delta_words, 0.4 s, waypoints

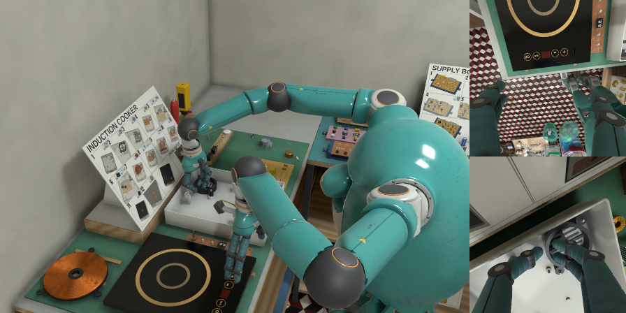R -119 935 1226, 7 99 8, 68 -10 73, 14, tips 0 -16 145, 12 15 147, -12 15 147. L 34 779 764, 1 100 1, 48 -1 88, 126, tips 0 75 145, 12 -74 147, -12 -74 147. Base. Camera 976, 0 55 83, 100 -1 0

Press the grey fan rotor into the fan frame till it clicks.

R right 17 up 72 away 23 cw 3 open 2t500499500i500500500m500500500 L right 0 B500500500
